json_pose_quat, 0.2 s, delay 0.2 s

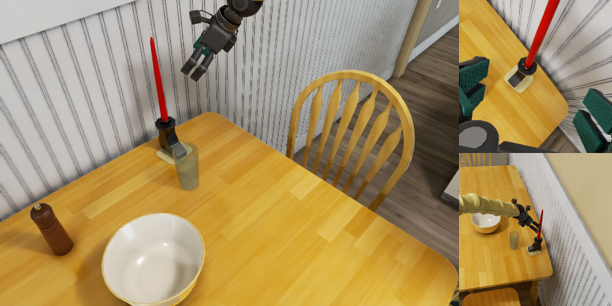R 995 -507 333, 57 -14 -81, -18 -98 4, 112. Camera 897 353 827, 0 -72 -70, -100 0 0
{"arm": {"position": [0.995, -0.507, 0.333], "rotation": [0.046, 0.949, -0.083, 0.302], "gripper": 0.112}}

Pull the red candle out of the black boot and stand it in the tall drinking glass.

{"arm": {"position": [0.998, -0.500, 0.335], "rotation": [0.029, 0.950, -0.081, 0.300]}}
